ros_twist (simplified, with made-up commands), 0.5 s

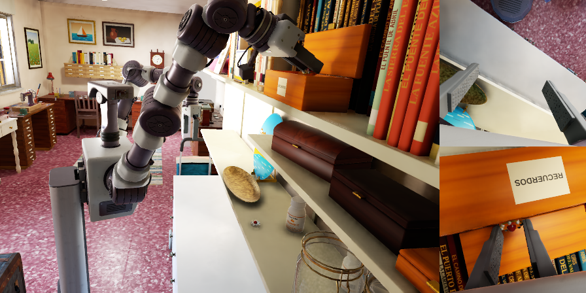R 378 -633 524, 90 -9 -43, 9 100 0, 31. L 417 119 189, 0 0 -100, 0 100 0, 104. Camera -92 -1107 532, 46 84 -29, 88 -46 6

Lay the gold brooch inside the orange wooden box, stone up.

right_twist: {linear: {x: 0.026, y: -0.004, z: -0.059}, angular: {x: 0.07, y: 0.38, z: -0.28}}
right_gripper: {position: 0.023}
left_twist: {linear: {x: 0.004, y: 0.001, z: -0.001}, angular: {x: 0.00, y: 0.00, z: 0.00}}
left_gripper: {position: 0.104}
